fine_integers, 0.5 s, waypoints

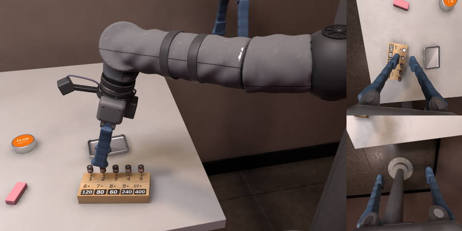R 389 -148 254, 0 0 -100, 0 -100 0, 124. L 723 -17 87, 26 -7 -96, -26 -96 0, 30. Camera 730 565 566, -23 -80 -56, -96 27 0
38866,-14787,25422,-31414,2,-3,12400,72337,-1738,8701,30476,-4078,4236,2972

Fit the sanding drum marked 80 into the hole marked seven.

38866,-14786,25419,-31414,4,-1,12400,72641,-1416,4894,30472,-4083,4250,2972
